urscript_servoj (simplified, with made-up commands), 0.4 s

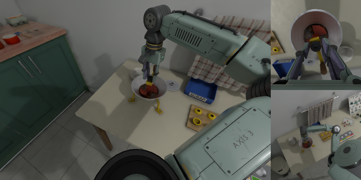R joints 67 112 -76 108 115 -96 84, 661 -58 194, 0 0 -100, 62 79 0, 34. Torso joints 587. Base. Camera 235 2 555, 68 2 -73, 3 -100 0
servoj([1.1621, 1.9513, -1.3187, 1.8857, 2.0106, -1.6793, 1.4629])
rq_move(182)
set_torso([0.587])
set_base([0.000, 0.000, 0.0000])

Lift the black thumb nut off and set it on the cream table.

servoj([1.1602, 1.9397, -1.3145, 1.8864, 2.0039, -1.6854, 1.7965])
rq_move(214)
